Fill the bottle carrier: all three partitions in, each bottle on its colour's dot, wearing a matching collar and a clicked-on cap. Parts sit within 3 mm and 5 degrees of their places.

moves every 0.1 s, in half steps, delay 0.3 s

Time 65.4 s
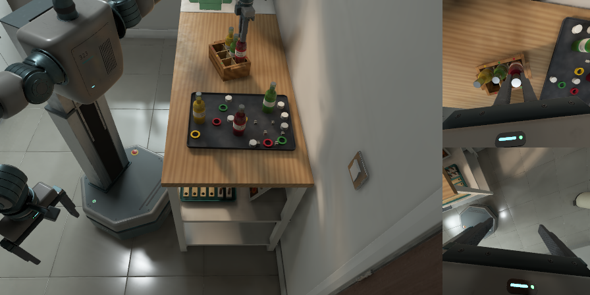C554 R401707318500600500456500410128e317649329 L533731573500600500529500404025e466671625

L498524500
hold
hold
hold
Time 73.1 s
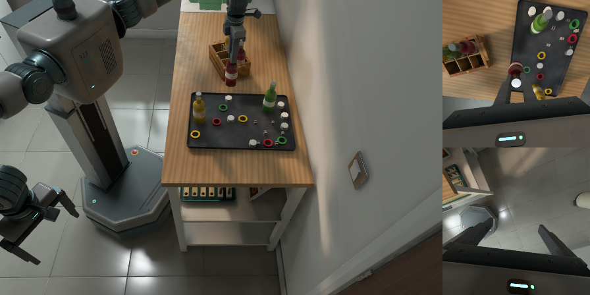C554 R401707318500600500456500410128e317649329 L519715526500600500529500404025e489659605

L472470642
L472470642
L472470642
L472470642
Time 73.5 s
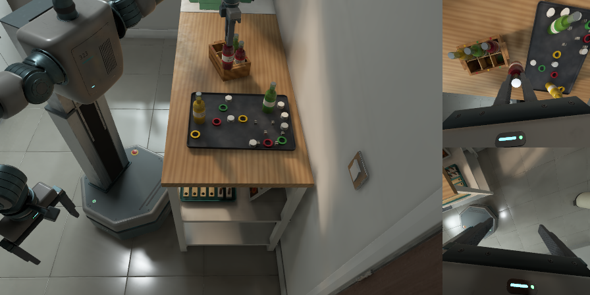C554 R401707318500600500456500410128e317649329 L515710549500600500529500404025e473665620

L472472640
L472484640
Re502498500 L473502636e404522539
L476536617e400502538
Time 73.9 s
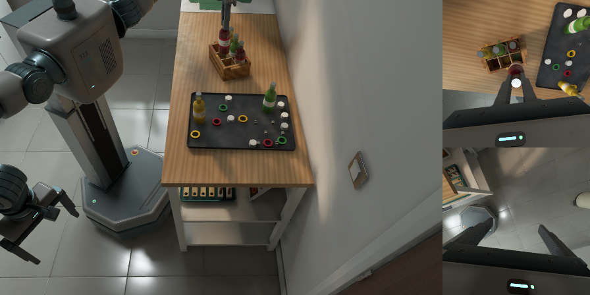C554 R401707318500600500456500410128e317649329 L511706573500600500529500404025e457672630

L479562593e403482533
L485568559e425478524
L491556533e452476513
L497534513e476482504
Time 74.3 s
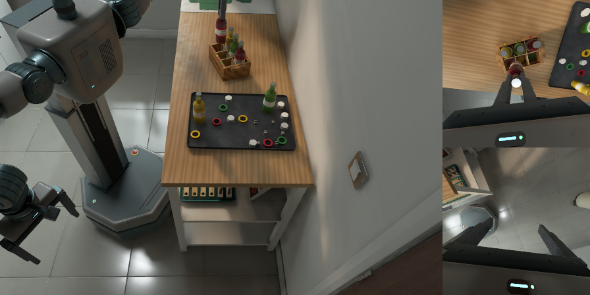C554 R401706318500600500456500410128e317649329 L506712594500600500529500404025e441674636

hold
hold
hold
hold
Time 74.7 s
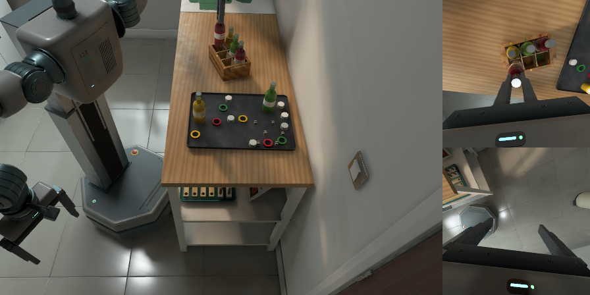C554 R401707318500600500456500410128e317649329 L506719597500600500529500404025e435671638

hold
hold
L497494497
hold
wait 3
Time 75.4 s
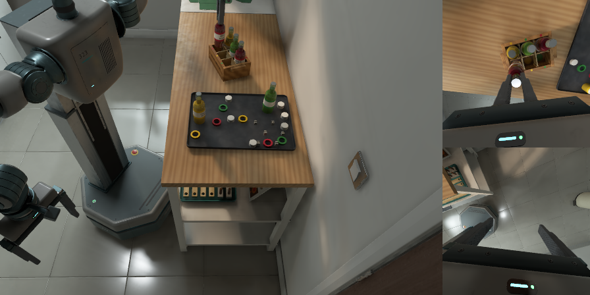C554 R401707318500600500456500410128e317649329 L506719597500600500529500404025e434671638

L498512499
L498528499
L496548501
L496560501
L496572501
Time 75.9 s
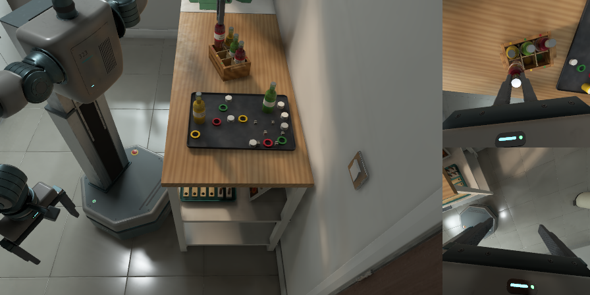C554 R401707318500600500456500410128e317649329 L506720596500600500529500404025e434671638

L498574499
L496564501
L496546501e500506500
L496526501
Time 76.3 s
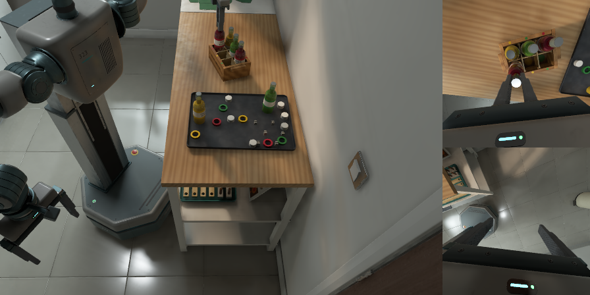C554 R401707318500600500456500410128e317649329 L506731596500600500529500404025e432670638

hold
hold
hold
L498500500500500500512
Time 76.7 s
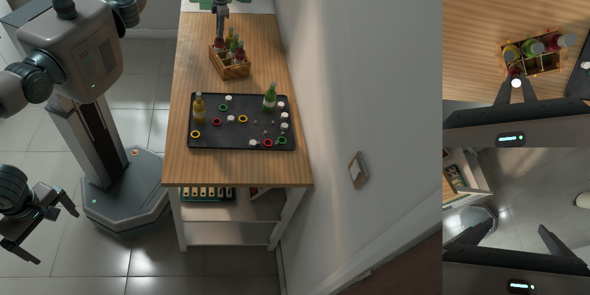C554 R401707318500600500456500410128e317649329 L506739596500600500529500404025e432671638

hold
hold
L498500500
L498496500
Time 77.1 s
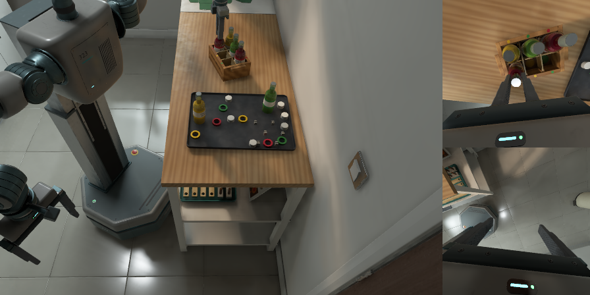C554 R401707318500600500456500410128e317649329 L506739596500600500529500404037e432671638

L498478500
L498452500
L497420497
L495398487500500500506
L490392459500502500500
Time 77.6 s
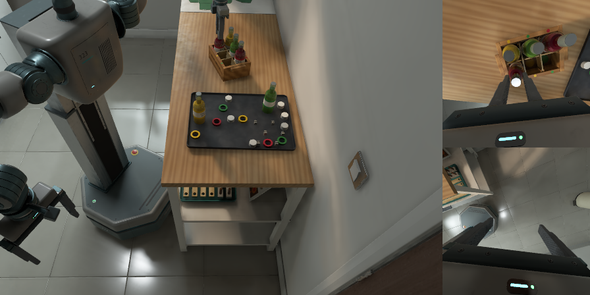C554 R401707318500600500456500410128e317649329 L506736596500600500529500404037e432671638

L485404428500504500500e553502488
L480434398500504500500e566502482
L477466378500506500500e577502478
L475490366500506502500
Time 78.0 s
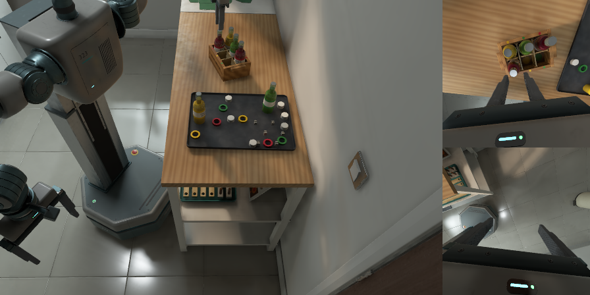C554 R401707318500600500456500410128e317649329 L505718589501600500528500404043e436670637

L472502365499506502500
L472506363499508502500
L472506363498508500500
L472508363498508500500
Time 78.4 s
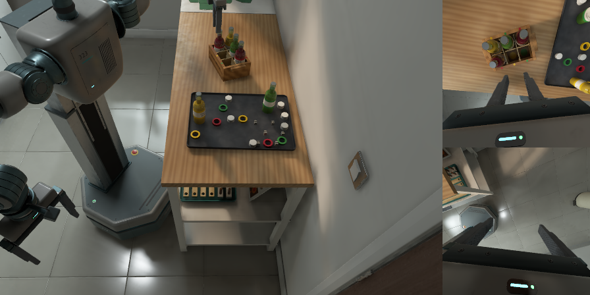C554 R401707318500600500456500410128e317649329 L501716570501600501525501403043e450670633

L472508363498508500500
L474508362498508500500
L472508363498510500500e625494403
L472508363498510500500e624492389
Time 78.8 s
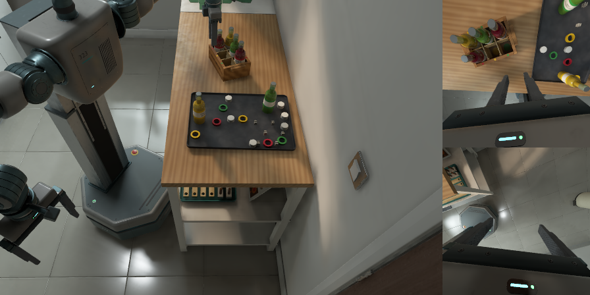C554 R401707318500600500456500410128e317649329 L496717544501600501520501402043e468669624

L472506363498508500500e619490379
L472506363498508500500e613490370
L472506365498508500500e605494362
L472506365498508500500e596498352
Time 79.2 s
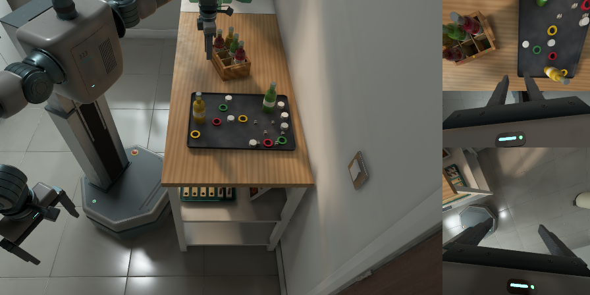C554 R401707318500600500456500410128e317649329 L492719521501600501515501401043e489668606

L475510366498506500500e584496351
L475522376498506500500e569508356
L478534390e553512375
L483536418e536520407
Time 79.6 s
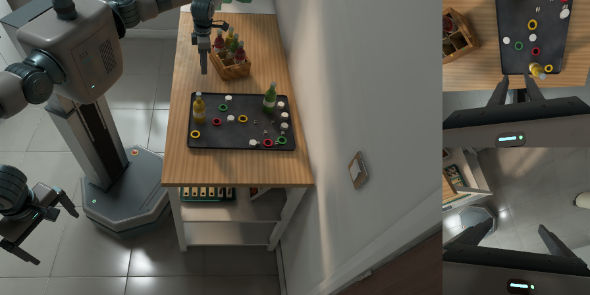C554 R401707318500600500456500410128e317649329 L488720498500600501511501401043e506667582

L487532444498502500500
L493520469
hold
hold
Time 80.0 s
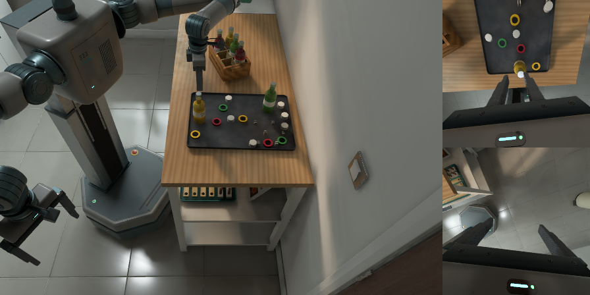C554 R401707317500600500456500410128e317650329 L485726484500600501510501400043e513669563

hold
hold
hold
hold
L499500506
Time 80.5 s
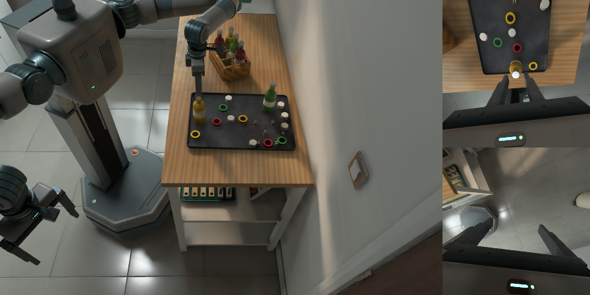C554 R401707318500600500456500410128e317650329 L485727482500600500509500400043e514670561

hold
hold
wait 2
L499516504
L499534504
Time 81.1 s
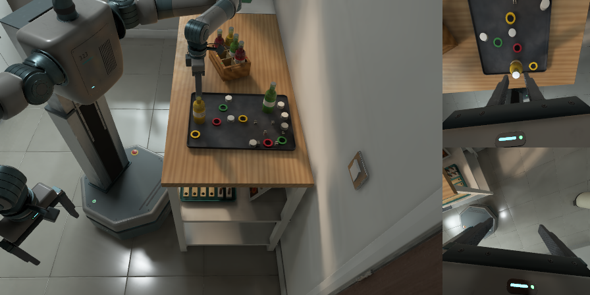C554 R401707318500600500456500410128e317650329 L485727483500600500509500400043e514670562

L499554504
L499564502
L499560502
L499548502
L499528502
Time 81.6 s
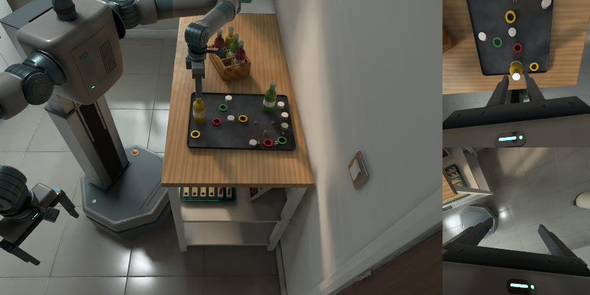C554 R401707318500600500456500410128e317650329 L485735483500600500509500400043e514675562

hold
hold
L499498502500500500460
L499498504500500500460
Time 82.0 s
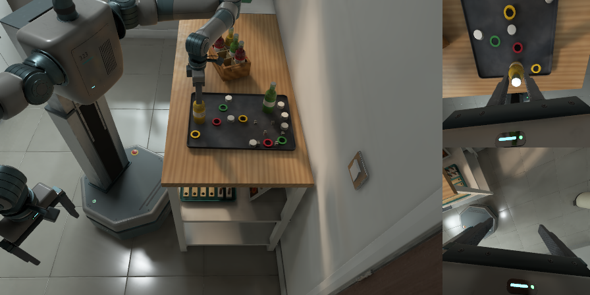C554 R401707318500600500456500410128e317650329 L485741483500600500509500400043e513680563

L501498504500500500460
hold
L500496502
L499476504
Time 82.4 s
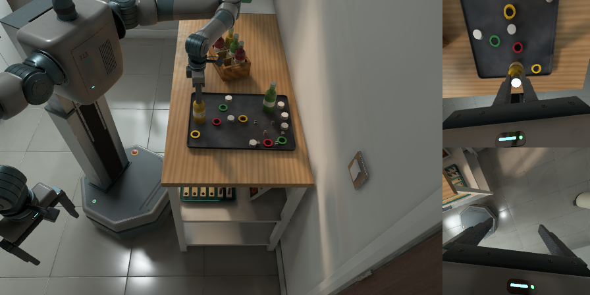C554 R401707318500600500456500410128e317650329 L485741483500600500509500400025e513680563

L500454508
L506424525
L512408549
L519412582e467444594
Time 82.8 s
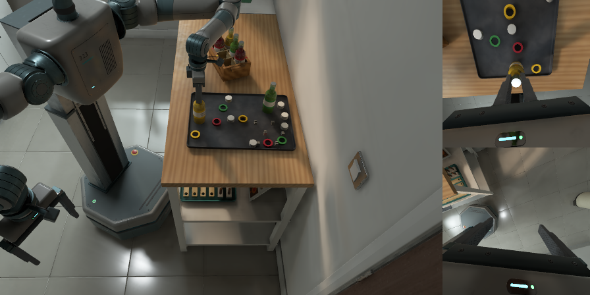C554 R401707318500600500456500410128e317650329 L485738483500600500509500400025e513678563

L526430609
L532448626
L533456632
L533458632
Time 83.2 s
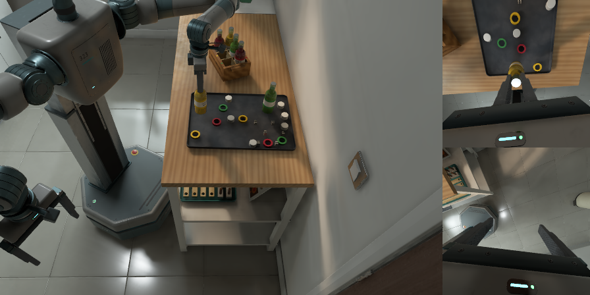C554 R401707318500600500456500410128e317650329 L488725494500600500509500400025e509670576

L533460632
L533460632e403496620
L534460634e400496608
L534460634e398494598
